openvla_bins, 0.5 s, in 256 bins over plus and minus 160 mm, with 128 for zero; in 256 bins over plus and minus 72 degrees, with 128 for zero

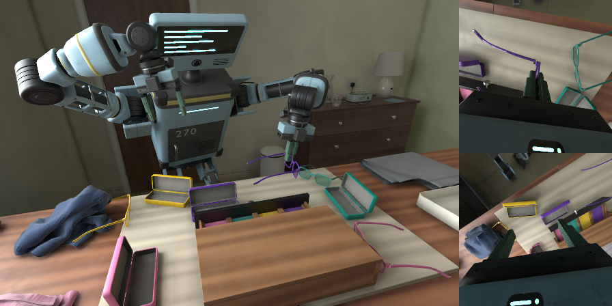R -183 -116 687, 18 87 45, 98 -13 -14, 87. L 209 16 808, -11 91 39, 98 4 19, 3. Base. Camera 1277, -5 -92 -39

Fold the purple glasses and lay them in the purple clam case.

157 137 135 155 189 144 173 103 112 108 133 69 111 8 128 128 128
